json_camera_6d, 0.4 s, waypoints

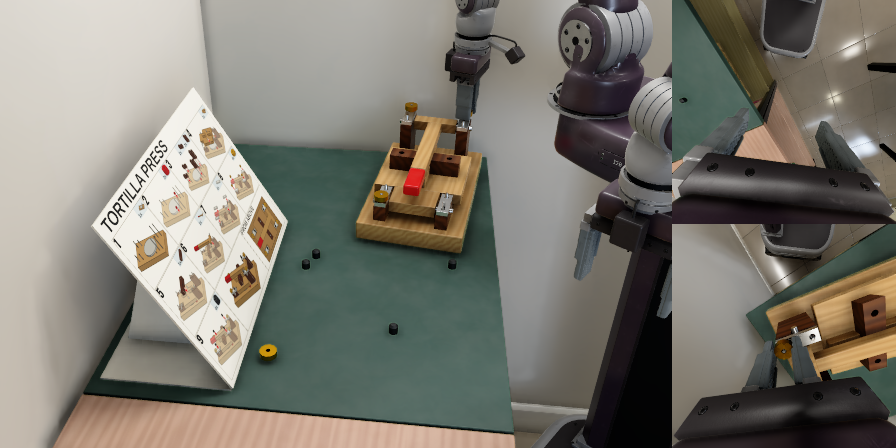R 256 -224 1411, 1 83 56, -45 50 -74, 24. L 347 73 864, 1 83 56, 73 38 -57, 94. Base. Camera 1602, -1 -83 -56
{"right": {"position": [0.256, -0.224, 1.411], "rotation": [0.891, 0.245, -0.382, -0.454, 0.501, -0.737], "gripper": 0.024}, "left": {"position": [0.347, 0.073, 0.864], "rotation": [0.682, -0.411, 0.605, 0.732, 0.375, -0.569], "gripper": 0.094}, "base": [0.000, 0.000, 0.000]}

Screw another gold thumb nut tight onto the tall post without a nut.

{"right": {"position": [0.256, -0.223, 1.412], "rotation": [0.124, 0.549, -0.826, -0.992, 0.077, -0.097], "gripper": 0.000}, "left": {"position": [0.347, 0.073, 0.864], "rotation": [0.682, -0.412, 0.605, 0.732, 0.376, -0.568], "gripper": 0.094}, "base": [0.000, 0.000, 0.000]}
